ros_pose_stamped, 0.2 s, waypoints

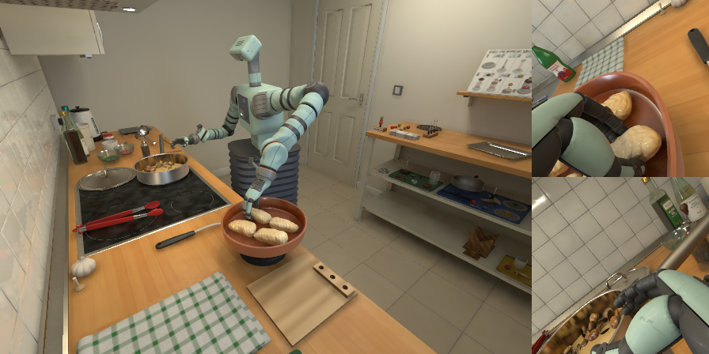R 442 -58 1003, 35 93 -10, 94 -35 0, 47, tips 13 10 105, 17 69 106, 3 69 105. L 270 685 994, 7 -8 -99, -74 -68 0, 25, tips 13 -18 105, 18 -54 105, 3 -56 106. Base. Camera 460 1313 1437, -32 -84 -44, -93 36 -1
right_pose: {position: {x: 0.4422, y: -0.0581, z: 1.0035}, orientation: {x: -0.610, y: -0.423, z: -0.550, w: 0.383}}
right_gripper: {position: 0.0465}
right_thumb: {thumb_x: 0.0126, thumb_y: 0.0096, thumb_z: 0.1045}
right_index: {index_x: 0.0175, index_y: 0.0685, index_z: 0.1056}
right_middle: {middle_x: 0.0029, middle_y: 0.0690, middle_z: 0.1054}
left_pose: {position: {x: 0.2704, y: 0.6846, z: 0.9941}, orientation: {x: 0.914, y: -0.402, z: 0.049, w: 0.023}}
left_gripper: {position: 0.0245}
left_thumb: {thumb_x: 0.0128, thumb_y: -0.0178, thumb_z: 0.1049}
left_index: {index_x: 0.0175, index_y: -0.0535, index_z: 0.1054}
left_middle: {middle_x: 0.0033, middle_y: -0.0563, middle_z: 0.1055}
base: {forward: 0.0000, left: 0.0000, turn_left: 0.000}

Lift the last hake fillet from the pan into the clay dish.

right_pose: {position: {x: 0.4423, y: -0.0581, z: 1.0034}, orientation: {x: -0.610, y: -0.423, z: -0.550, w: 0.383}}
right_gripper: {position: 0.0467}
right_thumb: {thumb_x: 0.0127, thumb_y: 0.0089, thumb_z: 0.1046}
right_index: {index_x: 0.0175, index_y: 0.0686, index_z: 0.1056}
right_middle: {middle_x: 0.0030, middle_y: 0.0690, middle_z: 0.1054}
left_pose: {position: {x: 0.2705, y: 0.6846, z: 0.9943}, orientation: {x: 0.914, y: -0.402, z: 0.049, w: 0.023}}
left_gripper: {position: 0.0099}
left_thumb: {thumb_x: 0.0127, thumb_y: -0.0266, thumb_z: 0.1033}
left_index: {index_x: 0.0181, index_y: -0.0500, index_z: 0.1042}
left_middle: {middle_x: 0.0033, middle_y: -0.0543, middle_z: 0.1045}
base: {forward: 0.0000, left: 0.0001, turn_left: 0.000}
